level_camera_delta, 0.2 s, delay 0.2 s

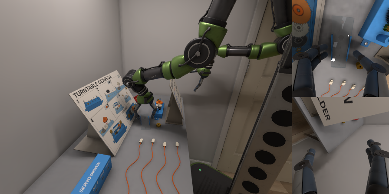R 310 271 921, -63 71 31, -63 -71 32, 126, tips 0 -75 146, 12 74 147, -12 74 147. L 0 408 668, 0 100 0, 100 0 5, 64, tips 0 41 146, 12 -40 146, -12 -40 147. Base. Camera 443, 0 39 92, 100 -1 0

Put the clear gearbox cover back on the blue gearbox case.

R500500500t500500500 L500517501500500500501t500499500i500500500m500500500 B500500500
